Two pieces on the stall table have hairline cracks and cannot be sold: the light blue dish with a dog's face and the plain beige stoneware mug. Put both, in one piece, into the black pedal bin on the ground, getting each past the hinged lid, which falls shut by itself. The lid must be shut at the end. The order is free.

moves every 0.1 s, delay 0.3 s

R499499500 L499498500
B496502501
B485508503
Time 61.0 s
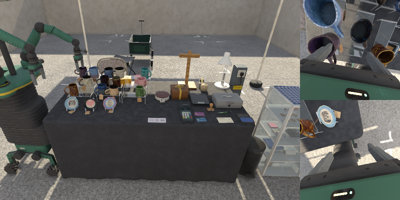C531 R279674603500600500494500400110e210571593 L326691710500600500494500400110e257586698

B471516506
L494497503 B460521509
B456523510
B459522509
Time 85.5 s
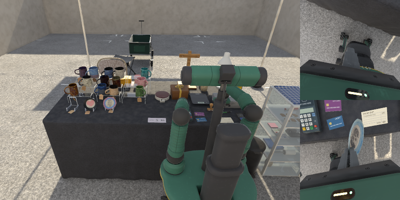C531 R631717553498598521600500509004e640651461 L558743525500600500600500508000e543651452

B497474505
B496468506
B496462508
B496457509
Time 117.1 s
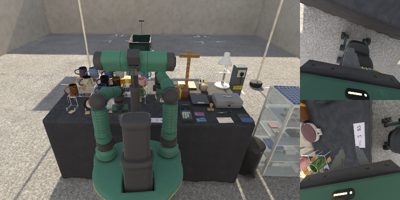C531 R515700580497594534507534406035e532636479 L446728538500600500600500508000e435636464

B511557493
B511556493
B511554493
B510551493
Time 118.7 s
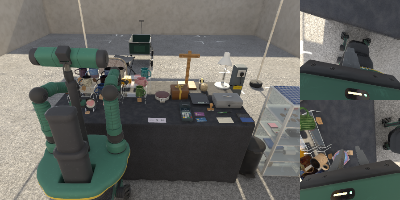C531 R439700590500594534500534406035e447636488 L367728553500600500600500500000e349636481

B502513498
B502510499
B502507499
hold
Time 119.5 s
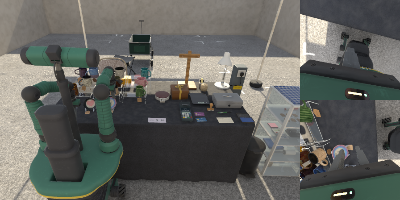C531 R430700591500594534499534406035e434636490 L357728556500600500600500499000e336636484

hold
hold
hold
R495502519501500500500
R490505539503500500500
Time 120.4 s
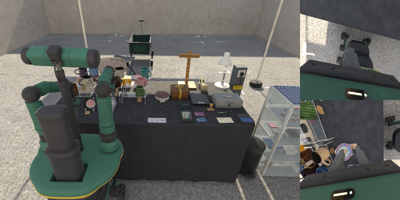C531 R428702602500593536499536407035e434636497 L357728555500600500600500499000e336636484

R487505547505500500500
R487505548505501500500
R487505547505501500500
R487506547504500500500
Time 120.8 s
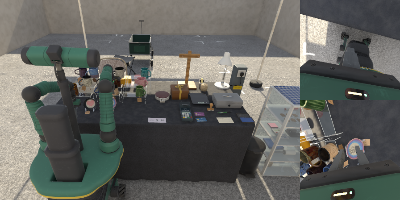C531 R422705622501592540498540408035e433641515 L357728555500600500600500499000e336636484

R488505548504500500500
R488505545504501500500
R492503528504501500500
hold
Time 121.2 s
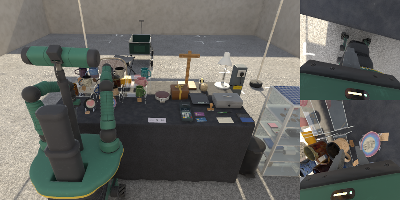C531 R416708642501590544498544410035e430649533 L357728555500600500600500499000e336636484

hold
hold
hold
hold
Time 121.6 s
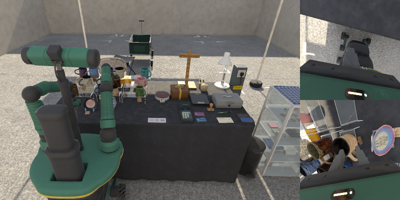C531 R414710652502588547497547412035e427658544 L357728556500600500600500499000e336636483

R501498500
hold
R501499499
hold
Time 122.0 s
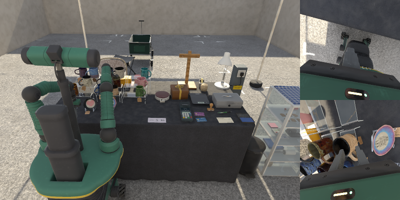C531 R414710652502588547497547412035e427658543 L357728556500600500600500499000e336636484

hold
R500498499
R501504502
R502515507
R503522511
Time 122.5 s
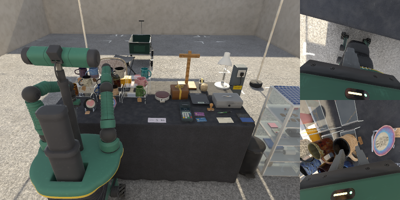C531 R414710652502588547497547412035e428658544 L357728555500600500600500499000e336636484

R502522511
R501518510
R501515508
R500511502500500500483
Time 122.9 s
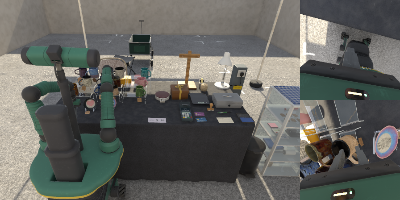C531 R415716655502588547497547412035e428661546 L357728555500600500600500499000e336636483

R500503494
R499498485500499500479
R499496479
R499497483501500500500
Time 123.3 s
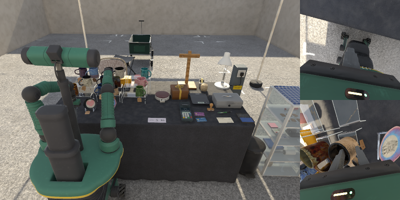C531 R415723659502588547497547412033e427664549 L357728556500600500600500499000e336636483

hold
hold
hold
R500497499500500500493
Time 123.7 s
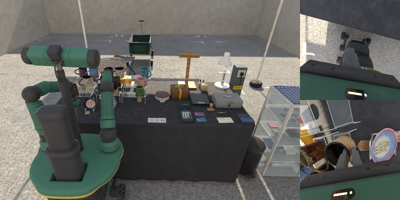C531 R415723652501588547497547412013e428658543 L357728555500600500600500499000e336636484

R500497499500500500493
R500497499501500500494
hold
hold
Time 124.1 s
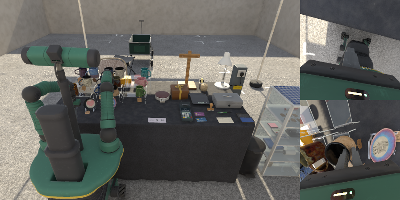C531 R415723652501589547497547412013e428657543 L357728556500600500600500499000e336636483

hold
hold
hold
hold
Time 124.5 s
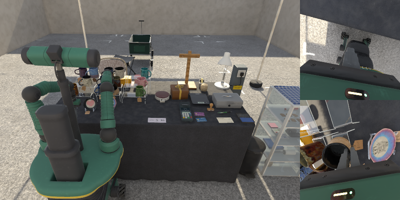C531 R415723652502588547497547412006e428657543 L357728556500600500600500499000e336636483

hold
hold
hold
hold
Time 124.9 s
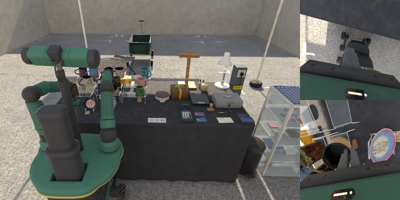C531 R415723652502588547497547412006e428657543 L357728556500600500600500499000e336636483

hold
hold
hold
hold
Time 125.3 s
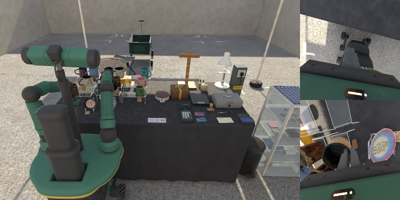C531 R415723652502588547497547412006e428657543 L357728556500600500600500499000e336636483

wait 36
R500496499
R500495499
hold
hold
hold
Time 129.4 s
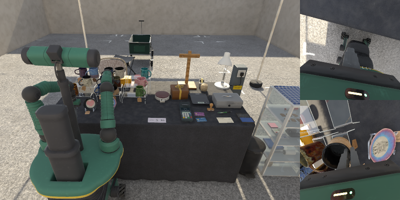C531 R415723652502588547497547412006e428657543 L357728556500600500600500499000e336636483

R499479493
R499463486
R499454476
R499458469
R500464461500499500500
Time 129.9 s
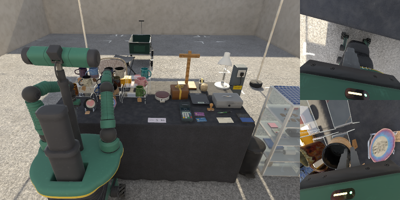C531 R415720651502589546497546411007e428657542 L357728556500600500600500499000e336636483

R502471454499497499500
R507479450498492497500
R513488449496487495500
R517496451495484494500
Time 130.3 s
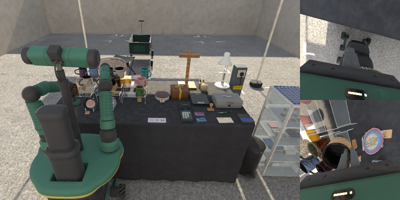C531 R415704639501588547498547412006e429648530 L357728556500600500600500499000e336636484

R518501454495483494500
R518503456495483494500
R518504457494483493500
R518504457494483493500
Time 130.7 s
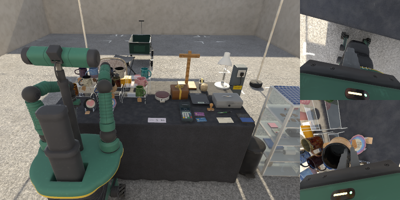C531 R419698618499591543516542411006e433639512 L357728555500600500600500499000e336636484

R518503457494483494500
R519503456495483494500
R519503456495483493500
R519503456494483493500
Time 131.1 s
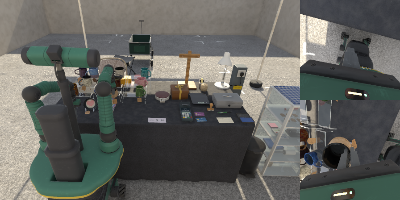C531 R427701601498594535542532415006e434637499 L357728556500600500600500499000e336636484

R517503460495484494500
R511502474497490497500
hold
hold
